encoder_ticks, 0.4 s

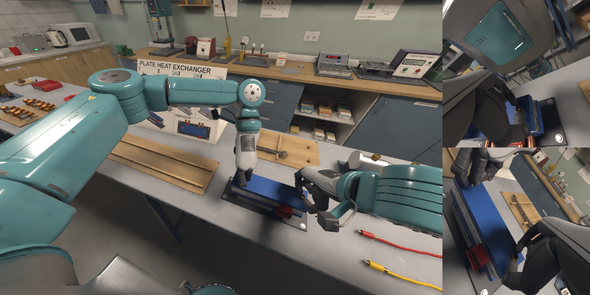R joints 90 44 -80 138 53 -83 67, 422 -94 79, 0 -1 -100, 90 43 0, 9, tips 18 29 107, 18 61 108, 6 45 63. L joints 105 24 -97 87 131 -88 -95, 422 73 80, 0 0 -100, 91 41 0, 8, tips 17 -30 107, 18 -61 108, 7 -45 63. Torso joints 241. Base. Head 22 44. Camera 172 31 438, 67 27 -69, 38 -93 0
3072,2545,1139,3613,2649,1102,2810,9,18,29,107,18,61,108,6,45,63,3244,2319,944,3043,3542,1052,968,8,17,-30,107,18,-61,108,7,-45,63,241,0,0,2048,2299,2548

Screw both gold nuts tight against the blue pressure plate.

3083,2617,1140,3465,3010,1375,2082,9,18,30,106,17,63,108,6,44,71,3291,2492,888,3257,3456,1401,1444,9,18,-30,107,18,-64,108,7,-45,69,242,0,0,2048,2299,2548
